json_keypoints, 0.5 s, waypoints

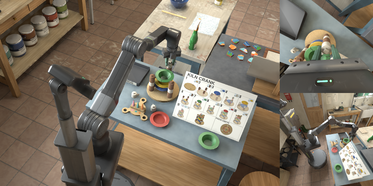R 711 -296 179, 0 0 -100, 40 -92 0, 32. Base. Camera -767 -372 1531, 65 12 -75, 21 -98 3
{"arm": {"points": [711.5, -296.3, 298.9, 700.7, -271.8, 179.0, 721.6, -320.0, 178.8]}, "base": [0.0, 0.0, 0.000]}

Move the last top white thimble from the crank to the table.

{"arm": {"points": [698.0, -245.8, 316.7, 689.2, -225.8, 196.8, 706.3, -265.1, 196.7]}, "base": [0.0, -0.1, 0.000]}
